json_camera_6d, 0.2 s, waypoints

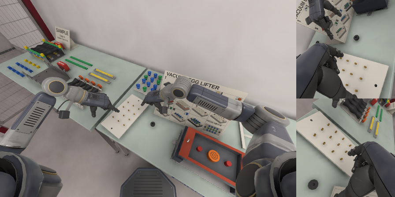R 19 54 618, 0 61 79, -90 -35 27, 72, tips 15 -12 123, 15 106 124, 6 44 74, -10 41 66, -22 40 59. L -211 74 564, 0 61 79, -97 19 -14, 72, tips 15 12 123, 15 -106 124, 6 -44 74, -10 -41 66, -21 -39 59. Base. Head 0 52. Camera 675, 0 -61 -79
{"right": {"position": [0.019, 0.054, 0.618], "rotation": [-0.446, 0.710, -0.545, -0.895, -0.352, 0.273], "gripper": 0.072, "thumb": [0.015, -0.012, 0.123], "index": [0.015, 0.106, 0.124], "middle": [0.006, 0.044, 0.074], "ring": [-0.010, 0.041, 0.066], "little": [-0.022, 0.040, 0.059]}, "left": {"position": [-0.211, 0.074, 0.564], "rotation": [0.236, 0.771, -0.592, -0.972, 0.189, -0.140], "gripper": 0.072, "thumb": [0.015, 0.012, 0.123], "index": [0.015, -0.106, 0.124], "middle": [0.006, -0.044, 0.074], "ring": [-0.010, -0.041, 0.066], "little": [-0.021, -0.039, 0.059]}, "base": [0.000, 0.000, 0.000], "head": [0.000, 0.909]}

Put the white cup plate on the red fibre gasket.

{"right": {"position": [0.020, 0.055, 0.617], "rotation": [-0.446, 0.710, -0.545, -0.895, -0.353, 0.271], "gripper": 0.071, "thumb": [0.015, -0.011, 0.123], "index": [0.015, 0.106, 0.124], "middle": [0.006, 0.044, 0.074], "ring": [-0.010, 0.041, 0.066], "little": [-0.022, 0.040, 0.059]}, "left": {"position": [-0.210, 0.074, 0.563], "rotation": [0.235, 0.771, -0.591, -0.972, 0.188, -0.141], "gripper": 0.071, "thumb": [0.015, 0.012, 0.123], "index": [0.016, -0.106, 0.124], "middle": [0.006, -0.043, 0.075], "ring": [-0.010, -0.041, 0.066], "little": [-0.021, -0.039, 0.059]}, "base": [0.024, 0.037, 0.006], "head": [-0.001, 0.907]}
